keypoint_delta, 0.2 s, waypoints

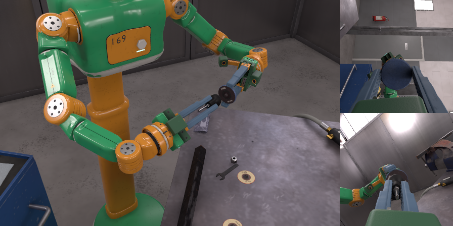R 92 461 633, 76 -11 64, 57 58 -58, 13. L 145 468 689, -51 -4 -86, 12 -99 -2, 48. Camera 1579, 0 61 79, 100 0 0

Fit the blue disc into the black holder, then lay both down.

R502504502506500492492485507 L497505498501501503500481499
